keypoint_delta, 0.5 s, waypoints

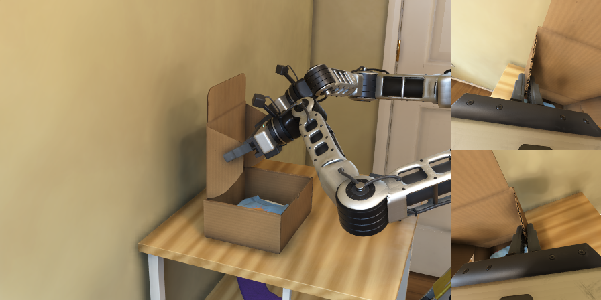R 94 422 1364, -63 67 40, 53 0 85, 8. L 10 435 1173, -81 53 24, 28 0 96, 8. Base. Camera 652, 0 34 94, 100 0 0

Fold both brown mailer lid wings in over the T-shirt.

R502500504501500497495500491 L497500495503501502504501511 B500500500
